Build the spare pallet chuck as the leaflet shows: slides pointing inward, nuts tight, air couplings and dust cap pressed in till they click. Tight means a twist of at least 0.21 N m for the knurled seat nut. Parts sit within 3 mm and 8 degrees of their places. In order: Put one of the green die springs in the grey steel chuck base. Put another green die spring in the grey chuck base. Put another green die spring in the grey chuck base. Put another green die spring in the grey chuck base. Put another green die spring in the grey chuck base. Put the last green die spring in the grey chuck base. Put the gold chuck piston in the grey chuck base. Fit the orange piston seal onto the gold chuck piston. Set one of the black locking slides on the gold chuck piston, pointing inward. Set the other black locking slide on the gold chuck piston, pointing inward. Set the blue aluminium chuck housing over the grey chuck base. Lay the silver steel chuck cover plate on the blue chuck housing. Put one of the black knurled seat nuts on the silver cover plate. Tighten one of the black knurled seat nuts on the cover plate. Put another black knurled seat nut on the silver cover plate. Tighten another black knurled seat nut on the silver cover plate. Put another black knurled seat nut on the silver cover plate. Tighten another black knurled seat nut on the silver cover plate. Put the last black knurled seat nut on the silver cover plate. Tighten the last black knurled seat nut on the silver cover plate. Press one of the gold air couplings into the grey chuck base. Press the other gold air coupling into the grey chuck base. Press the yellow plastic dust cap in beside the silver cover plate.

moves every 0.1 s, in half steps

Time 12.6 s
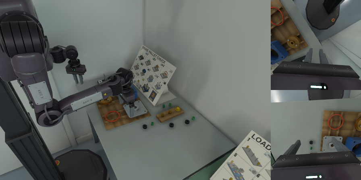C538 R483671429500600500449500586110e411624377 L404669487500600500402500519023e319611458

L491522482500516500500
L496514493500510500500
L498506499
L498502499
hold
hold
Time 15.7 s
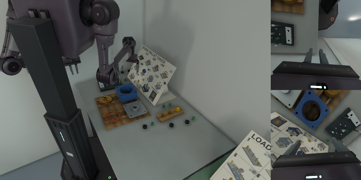C538 R485671529500600500407500536110e460624444 L386672524500600500409500459023e336610449

R501494504503496497500
R505490511507492494500
R508486521508488492500
R511482530511484489500
R511478539515480485500
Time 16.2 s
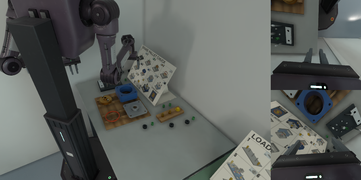C538 R486667535507599508403505525110e464624444 L386672524500600500409500459023e336610449

R510474543516476483500
R506472544515472481500
R504470545517468481500
R500470546519464478500
R495472543518460476500
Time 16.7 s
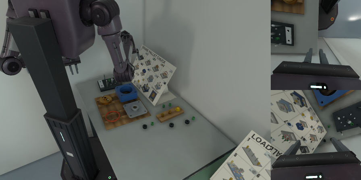C538 R487660548521594529403523497110e481623446 L386672524500600500409500459023e336610449

R491478536516456477500e576480495
R487484527512454478500e573474494
R486492516510452476500e578466497
R487502504508450475500e584458495
R490512488504450476500e583452493
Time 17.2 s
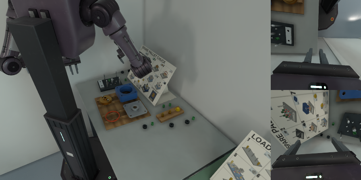C538 R484658553524584548421546459110e504614445 L386672524500600500409500459023e336610449

R497522474500450477500e580444490
R505534459495452481500e575438487
R515542442491454482500e572430484
R526548424485456483500e567426479
R537550409481460485500e559420475
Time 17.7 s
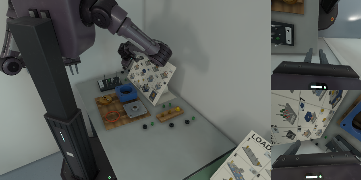C538 R489669538517585550457552426110e525596441 L386672524500600500409500459023e336610449

R547550395480464487500e552416471
R556546382476470490500e545414467
R562538372474476495500e536414465
R564530366474480497500e527412463
R562522360474484497500e518416460
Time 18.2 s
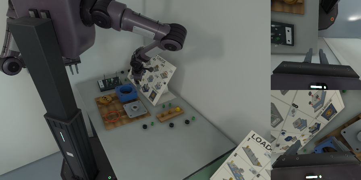C538 R504680508513593535480537409110e536571432 L386672524500600500409500459023e336610449

R560512358473490499500e508422456
R552504359476496503500e501426458
R541498364478498504500
R533490372481502505500
R524486379481504507500e487440462
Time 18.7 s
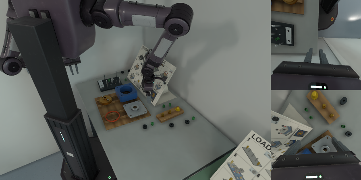C538 R519680470510598515484516403110e536550420 L386672524500600500409500459023e337610449

R515484390484506509500e483448463
R506482405488508508500e479458462
R501482416490508507500e481460468
R496484428491508507500e482468474
R494486441495506505500e483474478
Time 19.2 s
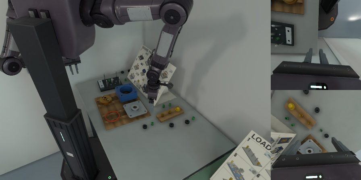C538 R521676443502600502475503403110e531538410 L386672524500600500409500459023e337610449

R494488456497504503500e487478485
R493490467497504503500e488488487
R494494479497504503500
R495496491
hold
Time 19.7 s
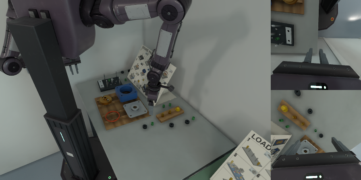C538 R520674436500600500473500404110e529535407 L386672524500600500409500459023e337610449

hold
L498500499
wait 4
R496498499
hold
R498498499
hold
R498500501500500500460
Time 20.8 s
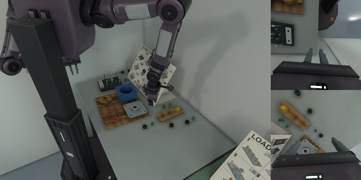C538 R520674436500600500473500404110e529535407 L386672524500600500409500459023e337610449

R498508501500500500460
R498520501500500500460
R499538498
R499552498500500500460
R498564499500500500460
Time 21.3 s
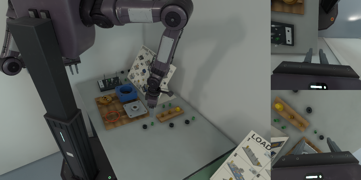C538 R520684436499600500473500404071e532542412 L386672524500600500409500459023e336610449

R498570499499500498460
R498564501499500498466
R498550501
R498534499
R498520499502500499500
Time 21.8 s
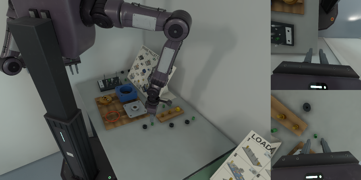C538 R520699436500600500473500404036e537556421 L386672524500600500409500459023e337610449

R498508499
hold
hold
R500508500
R502520499
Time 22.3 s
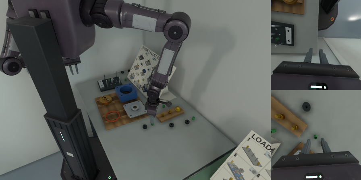C538 R520700436500600500473500404036e537558422 L386672524500600500409500459023e337610449

R502532499
R501536502
R499530502
R498518499
R498508499
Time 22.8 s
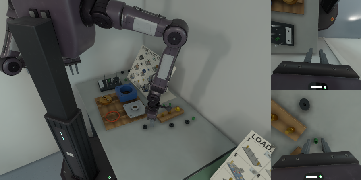C538 R520709436500600500473500404036e537565427 L386672524500600500409500459023e337610449

hold
hold
R498498501500500500464
hold
hold
hold
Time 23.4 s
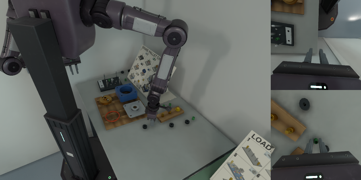C538 R520709437500600500473500404015e537566427 L386672524500600500409500459023e337610449

R499498498
hold
hold
hold
R498484499
R498466501
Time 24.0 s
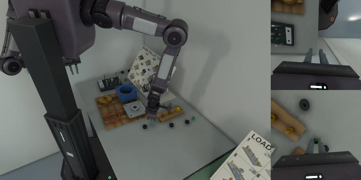C538 R521708436500600500473500404015e537564426 L386672524500600500409500459023e337610449

R498444501499496498500
R497426503499490498500
R493416519500482500500
R489414541501476502500
R485430565498472501500
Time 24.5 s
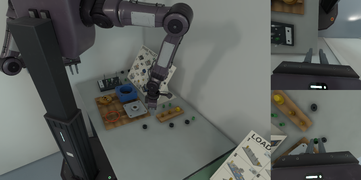C538 R520690440500600500482500402015e535548416 L386672524500600500409500459023e337610449

R483452586498472501500
R481474601500472500500
R478490606500472500500
R476496606500470500500
R478498606500470500500
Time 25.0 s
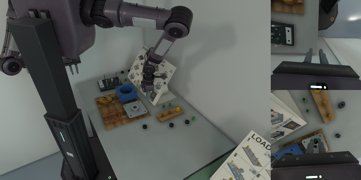C538 R514681468500600500513500401015e537555423 L386672524500600500409500459023e336610449

R478498608500472500500e514550573
R478498606500472500500e509546585
R475498605499470498500
R470500602500470500500
R461498598500466500500
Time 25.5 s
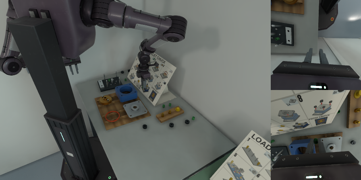C538 R508681498500600500540500408015e539568446 L386672524500600500409500459023e336610449

R451498591500464500500
R440498583502464499500
R432498577502464499500
R423498572500464500500e466522593
R418498569500468500500
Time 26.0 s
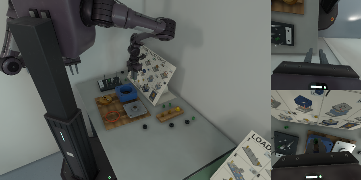C538 R491681521500600500569500428015e532576470 L386672524500600500409500459023e336610449

R415498568500470500500
R413498568502472499500
R413498568502472499500
R415498566500472500500
R417498565500472500500
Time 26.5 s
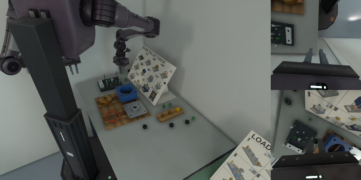C538 R467681540500600500587500450015e515581493 L386672524500600500409500459023e336610449

R420500564502472499500
R430504555502476499500
R445510542500482500500
R466532526500484500500
R484554511502488499500
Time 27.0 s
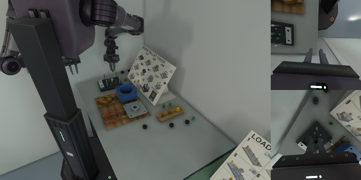C538 R450683553500600499595500468015e496583506 L386672524500600500409500459023e336610449

R496566501502494501500
R499566498
R501550498
R501530498
hold
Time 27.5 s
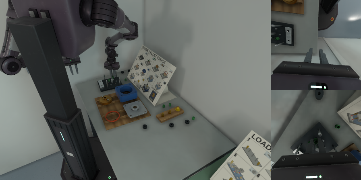C538 R449699554500600500596500472015e488590505 L386672524500600500409500459023e336610448

R499500498
hold
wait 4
R503500495
hold
R501498498
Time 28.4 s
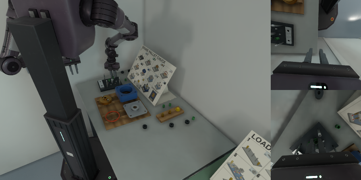C538 R449700554500600500596500472015e488590505 L386672524500600500409500459023e336610448

hold
R499498498
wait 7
R499508498
R499520498
R499522498
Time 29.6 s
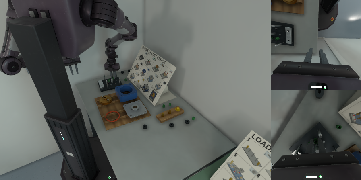C538 R449702554500600500596500473015e487591505 L386672524500600500409500459023e336610448

R499516498
R499508498
hold
hold
R501500498500500500510
R501500498500500500509
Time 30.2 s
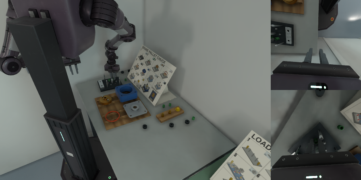C538 R449705554500600500596500473015e485592505 L386672524500600500409500459023e336610449

hold
hold
hold
hold
hold
hold
